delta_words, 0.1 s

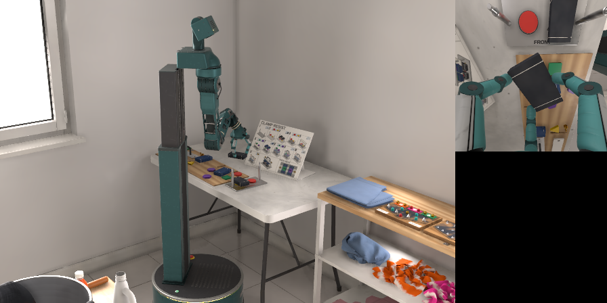R 60 1131 3334, 0 100 0, -100 0 -7, 76, tips 0 -45 152, 42 24 152, -39 22 152. Base. Camera 1288, 0 32 95, 100 0 0

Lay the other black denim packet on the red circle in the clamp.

R right 28 near 30 cw 9 tipright 1 close 16t500504499i487492497m509499498 B500500500
